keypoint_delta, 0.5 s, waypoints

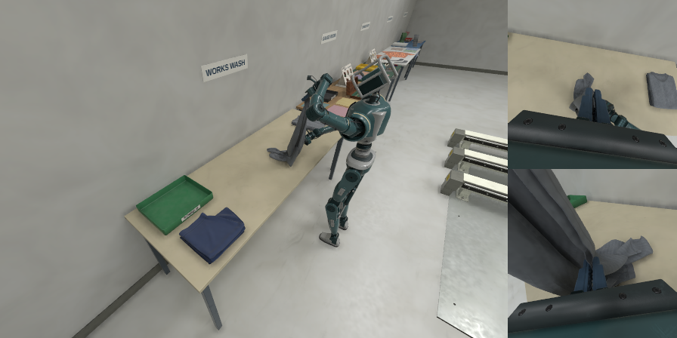R 341 975 1544, -88 38 -29, -31 1 95, 4. L 344 553 1473, -49 75 45, 68 1 73, 4. Base. Camera 1110, -1 62 78, 100 2 0

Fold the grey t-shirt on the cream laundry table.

R533456536499513520504513512 L496496503503497505496497498 B500500500
